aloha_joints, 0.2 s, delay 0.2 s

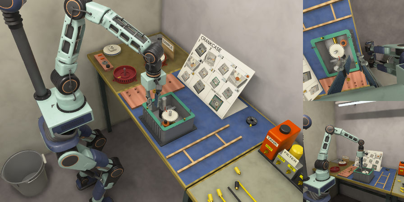R joints -5 18 -57 108 16 62 33, 340 -290 183, 0 -1 -100, -100 1 0, 24. Torso joints 333. Base. Camera -132 -1036 1061, 38 61 -70, 85 -53 0
[-0.092, 0.312, -0.987, 1.892, 0.281, 1.085, 0.580, 0.17, 0.333, 0.000, 0.000, 0.000]

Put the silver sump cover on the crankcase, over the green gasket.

[-0.097, 0.302, -0.992, 1.875, 0.269, 1.110, 0.590, 0.17, 0.333, 0.000, 0.000, 0.000]
